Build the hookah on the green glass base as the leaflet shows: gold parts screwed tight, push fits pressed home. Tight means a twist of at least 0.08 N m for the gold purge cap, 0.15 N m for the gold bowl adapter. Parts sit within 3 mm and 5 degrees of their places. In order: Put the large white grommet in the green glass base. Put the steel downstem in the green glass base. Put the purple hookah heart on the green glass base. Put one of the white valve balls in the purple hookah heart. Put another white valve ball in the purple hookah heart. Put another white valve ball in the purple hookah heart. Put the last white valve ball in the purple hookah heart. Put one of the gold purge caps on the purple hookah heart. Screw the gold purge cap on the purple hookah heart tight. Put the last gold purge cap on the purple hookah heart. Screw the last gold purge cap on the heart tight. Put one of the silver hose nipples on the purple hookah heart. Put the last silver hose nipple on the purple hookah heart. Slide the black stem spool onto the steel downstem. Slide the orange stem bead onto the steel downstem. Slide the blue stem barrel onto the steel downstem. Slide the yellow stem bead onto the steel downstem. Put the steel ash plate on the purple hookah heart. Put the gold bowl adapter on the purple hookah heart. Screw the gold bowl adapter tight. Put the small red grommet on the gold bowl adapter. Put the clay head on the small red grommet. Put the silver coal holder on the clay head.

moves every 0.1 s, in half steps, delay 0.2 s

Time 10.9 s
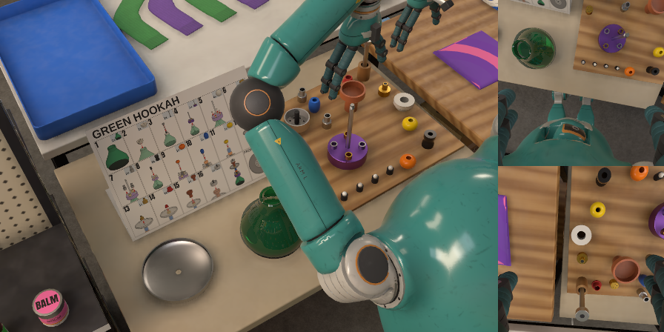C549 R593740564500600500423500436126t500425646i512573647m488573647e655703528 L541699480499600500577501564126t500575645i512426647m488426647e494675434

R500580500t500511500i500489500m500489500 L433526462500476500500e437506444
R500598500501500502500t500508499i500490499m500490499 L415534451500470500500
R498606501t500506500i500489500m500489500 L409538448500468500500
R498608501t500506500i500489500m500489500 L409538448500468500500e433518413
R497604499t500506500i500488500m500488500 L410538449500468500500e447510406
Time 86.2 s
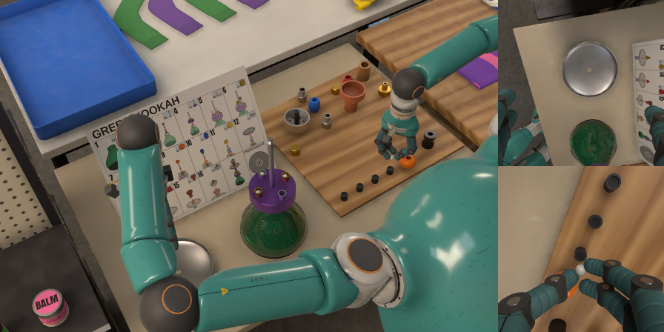C549 R576787502499600500414499552002t500489645i512511647m488505645e642715535 L443740424500600499468501595126t500575645i512426647m488426647e461700354

R493482492502498499500
R483466482502492499500
R465456462503484498500
R450450443505476497500e398480506
R440450433507472496500e377476502
R438452429507472496500e371474490
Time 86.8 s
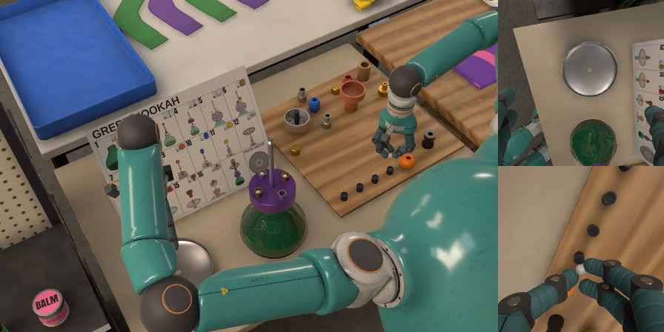C549 R569778495500600502409499541002t500489645i512511647m488505645e629711537 L443740424499600499468501595126t500575645i512426647m488426647e461700354

R437454428506472499500e373474477
R436456430506472499500e381472468
R434456431506472499500e386470456
R430456432506472499500e393468447
R428458432506472499500e402472443
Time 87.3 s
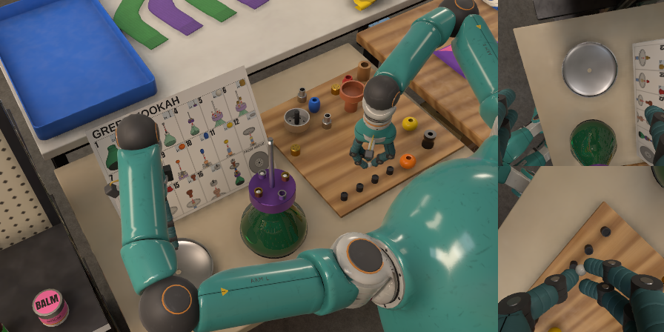C549 R551765476501600509401500516002t500489645i512511647m488505645e596704530 L443740424500600499468501595126t500575645i512426647m488426647e461700354

R427460435507472501500e412470437
R425464439507474501500e421470432
R420468442507476501500
R413470447506476503500
R410474454506478503500i500493498m500499500
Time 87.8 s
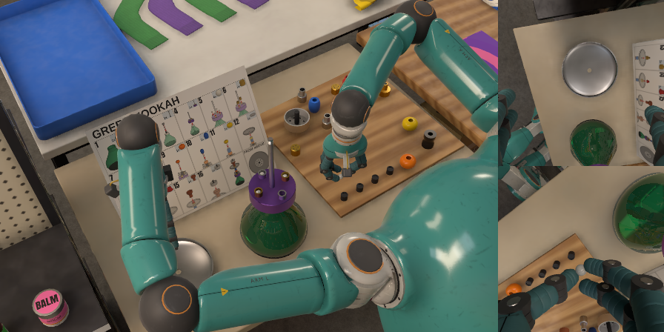C549 R530755459499599516400501491002t500489645i512511647m488505645e571696512 L443740424500600499468501595126t500575645i512426647m488426647e461700354

R409482464506480503500t500504498
R411490472506482503500t500505498i500493497m500498499
R431496483506488503500
R455500493504494503500
R477500499
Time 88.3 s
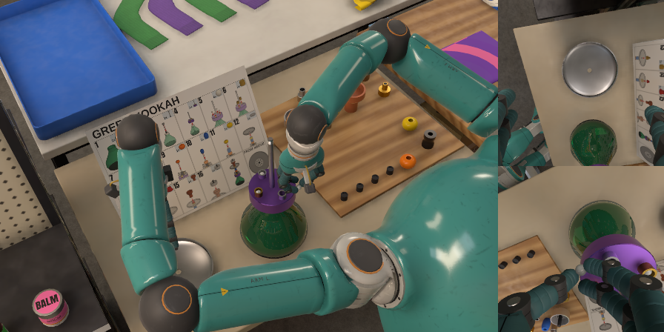C549 R507751450495598521403500474001t500489645i512511647m488503645e558696496 L443740424500600499468501595126t500575645i512426647m488426647e461700354

hold
hold
hold
R499506503
R497514506
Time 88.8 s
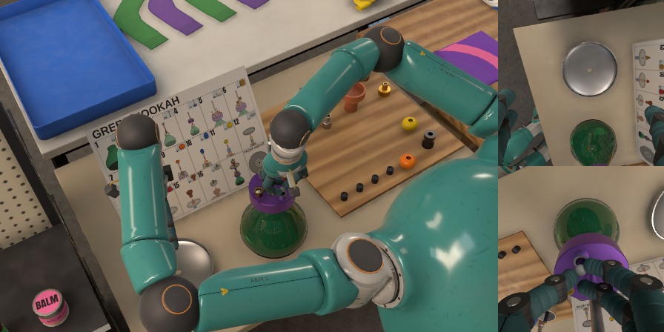C549 R504751450493597522404500473001t500489645i512511647m488503645e557696494 L443740424500600499468501595126t500575645i512426647m488426647e461700354

R498516505
R499514503
R500510500
hold
hold
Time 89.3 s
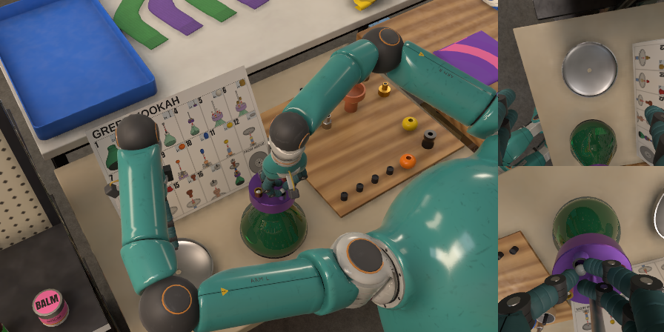C549 R504754451493597522404499473001t500489645i512511647m488503645e556698495 L443740424500600499468501595126t500575645i512426647m488426647e461700354

hold
Rt500503499i500494498
Rt500501500i500498500
Rt500499500i500501500m500501500
Rt500498500i500502500m500503500
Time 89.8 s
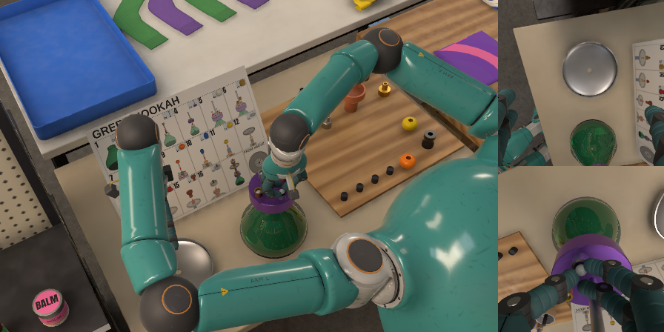C549 R504754451493597522404499473001t500489646i512511647m488503645e556698495 L443740424500600499468501595126t500575645i512426647m488426647e461700354

R500504500t500497500i500504500m500504500
Rt500496499i500505500m500505500
Rt500493499i500509500m500512501
Rt500494500i500509500m500511502
Ri500503500m500509501
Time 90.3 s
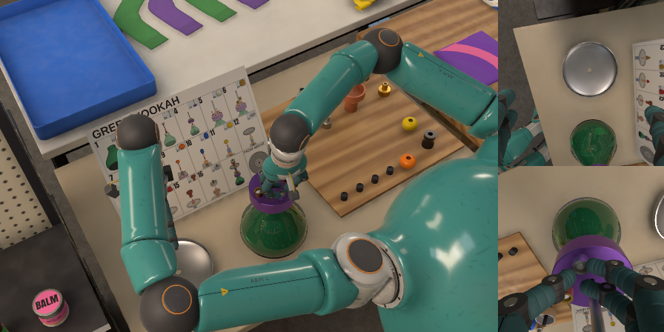C549 R504754450493597522404499473010t500485645i512515646m488507645e556698495 L443740424500600499468501595126t500575645i512426647m488426647e461700354

Rm500505501
R500496500t500495500i500502500m500507500
R502476495t500495500i500504500
R503456489m500505500
R509454488i500502500
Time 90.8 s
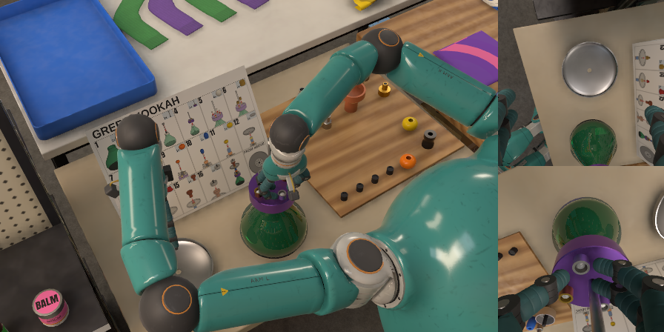C549 R504754450494597522404500473026t500478645i512521646m488520646e557697495 L443740424500600499468501595126t500575645i512426647m488426647e461700354

R519464489500504500500
R544484496500512500500e517476511
R569504505500522500500
R579522522500530500500
R575536541499536498500
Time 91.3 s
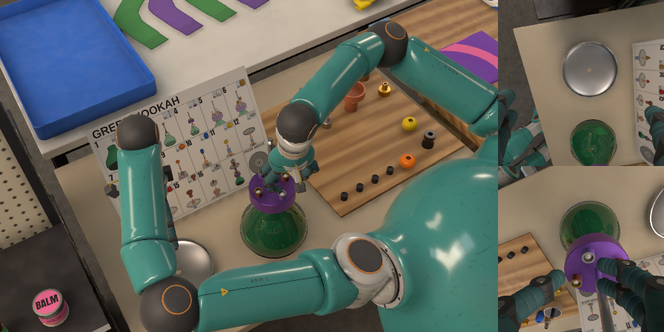C549 R514745448495597522402499482032t500475645i512524646m488524646e560691496 L443740424500600499468501595126t500575645i512426647m488426647e461700354

R559544556499538498500
R543546565499536498500
R530546570499536498500
R520546576500538500500
R508548585500538500500
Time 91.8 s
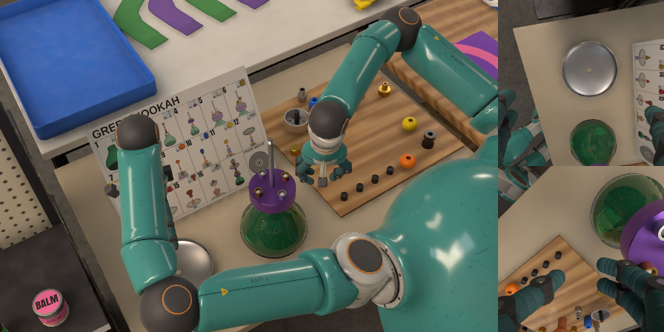C549 R529757463503598522401499516032t500475645i512524646m488524646e570696512 L443740424500600499468501595126t500575645i512426647m488426647e461700354

R499548588500536500500e539524542
R492550592500538500500
R484550594500536500500
R476550593500534500500
R471548592500534500500
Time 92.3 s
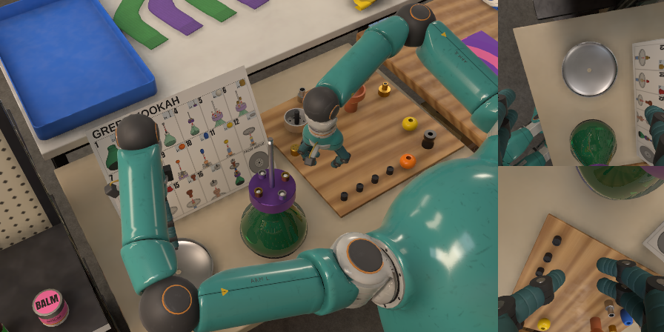C549 R529769485510598519411500546032t500475645i512524646m488524646e580705523 L443740424500600499468501595126t500575645i512426647m488426647e461700354

R464548591502534499500
R460548589502532499500
R457546583503528501500
R459542573501526502500
R467532552501518502500
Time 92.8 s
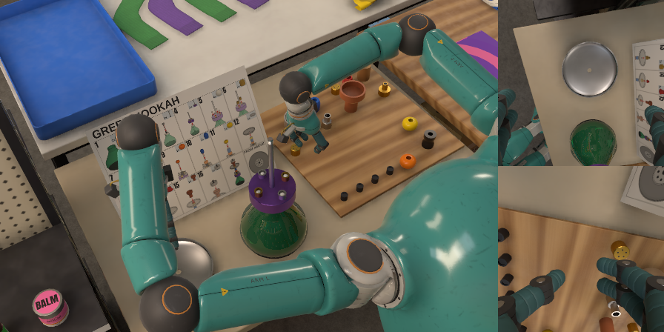C549 R519783512517597515432501573032t500475645i512524646m488524646e580715525 L443740424500600499468501595126t500575645i512426647m488426647e461700354

R479520532503510501500
R490508515503504501500
R496502505
hold
hold
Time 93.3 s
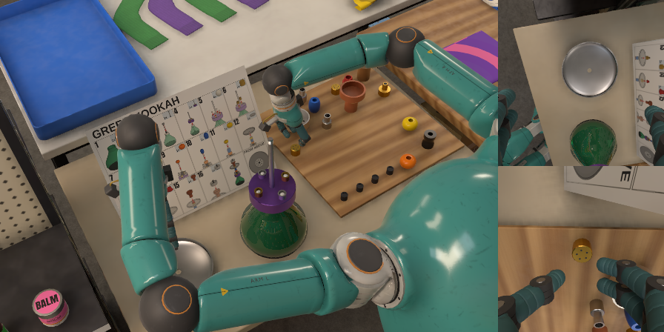C549 R514788520519597514440500580032t500475645i512524646m488524646e576719523 L443740424500600499468501595126t500575645i512426647m488426647e461700354

hold
hold
R500522500
R499546498
R499554498
R500544500
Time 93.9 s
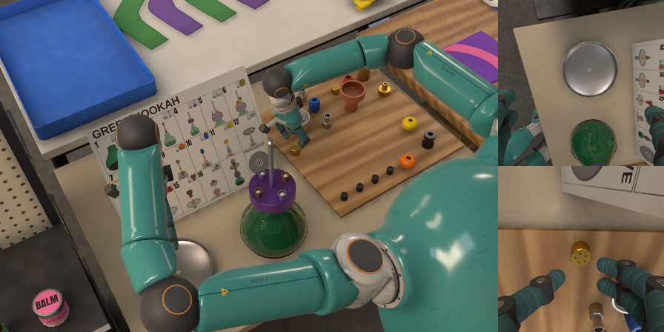C549 R514793520519597514439500580032t500475645i512524646m488524646e576721523 L443740424500600499468501595126t500575645i512426647m488426647e461700354

R500526500
hold
R500500500
hold
Rt500504500i500496500m500497500
Rt500505500i500495500m500496500
Rt500505500
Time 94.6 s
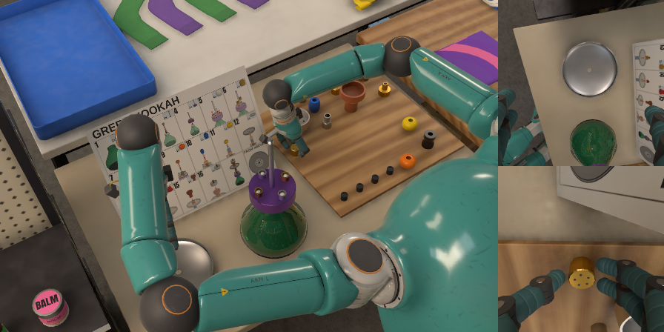C549 R514800520518597514439500580031t500476645i512523646m488523646e575725522 L443740424500600499468501595126t500575645i512426647m488426647e461700354

Rt500505500i500495500m500496500
Rt500505500i500495500m500496500
Rt500499500i500498500
Rt500502499m500499500
Rt500506498i500496499m500497499
Rt500510497i500494498m500496499
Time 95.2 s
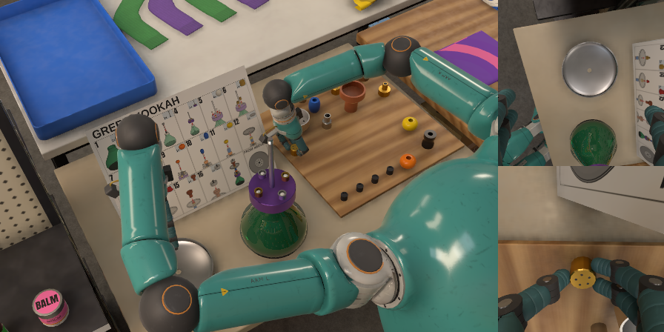C549 R514799520518597514439500580022t500480646i512518647m488519646e575725522 L443740424500600499468501595126t500575645i512426647m488426647e461700354

Rt500510497m500495498
R500496500i500493498m500493498
R500474500
R502448495e505462502
R511428478500494500500
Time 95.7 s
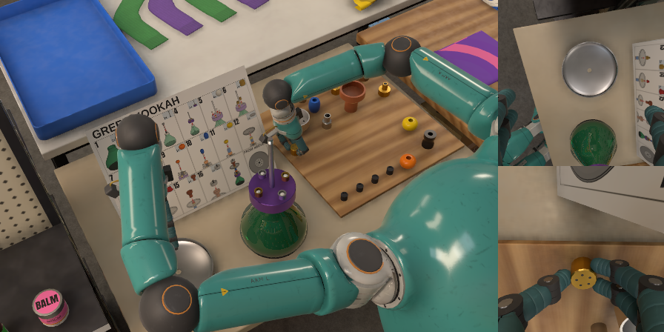C549 R514797520518597514439500580019t500482645i512518647m488519646e576724523 L443740424500600499468501595126t500575645i512426647m488426647e461700354

R522420458499486498500
R529424438499480498500
R532428425500476500500
R531436416500472500500
R528442411499472498500
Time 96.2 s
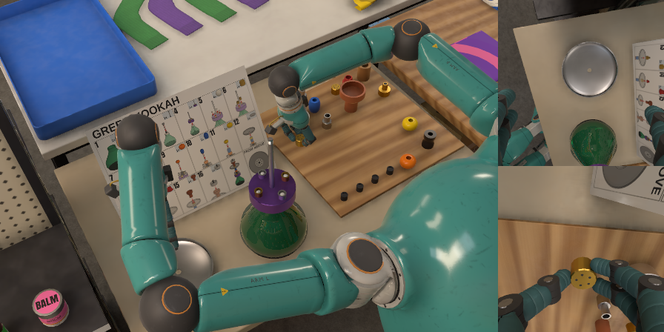C549 R519779509516597516431500572019t500482645i512517647m488519646e580710524 L443740424500600499468501595126t500575645i512426647m488426647e461700354

R525446408499470498500
R520448404499468498500
R514450403499468498500
R510450403499468498500e470462462
R503452402499466498500e465460453
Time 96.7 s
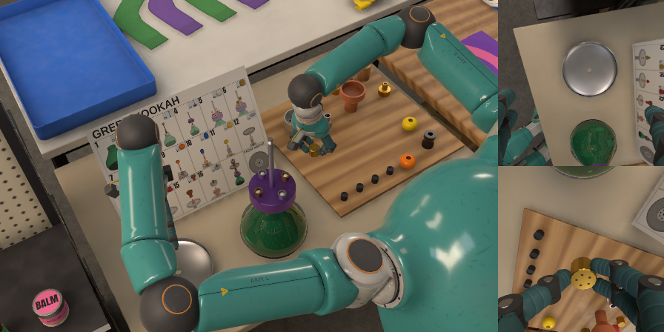C549 R525762482510597521412499547019t500482645i512517647m488519646e576701519 L443740424500600499468501595126t500575645i512426647m488426647e461700354

R494454403500466500500
R482456402500464500500
R473458405499464498500
R457464414497464499500
R439470427498464501500
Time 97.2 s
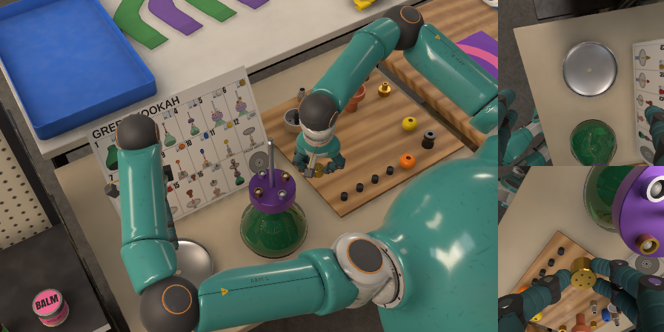C549 R522750456504597523401500515019t500482645i512517647m488519646e564692503 L443740424500600499468501595126t500575645i512426647m488426647e461700354

R419482453500466500500
R406494479500470500500
R404510508499478503500
R413518528499486503500
R436518533501492502500
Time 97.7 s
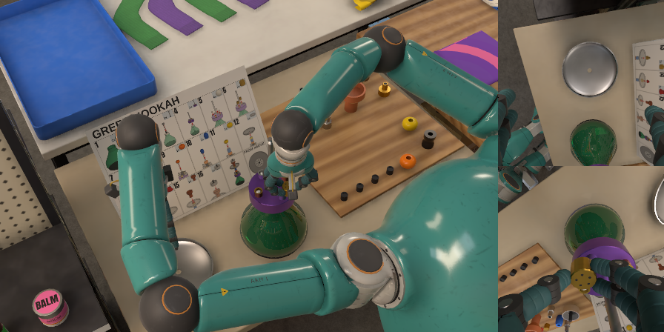C549 R503746445498597523401501488019t500482645i512517647m488519646e554694486 L443740424500600499468501595126t500575645i512426647m488426647e461700354

R460514527
R481508515
hold
hold
hold
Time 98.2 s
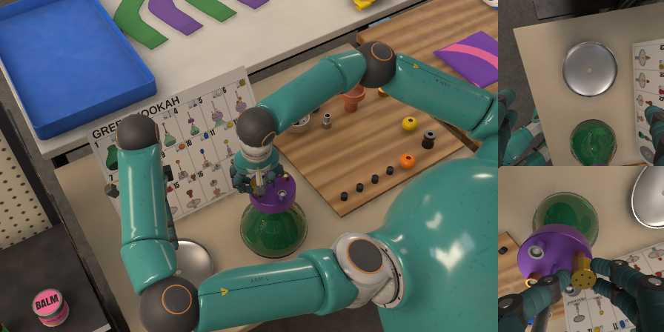C549 R491749451496597523401500483019t500482645i512517647m488519646e551697484 L443740424500600499468501595126t500575645i512426647m488426647e461700354

R505504504499500503500
R510510506497500504500e509496520
R507514505
R503516501
R500518500
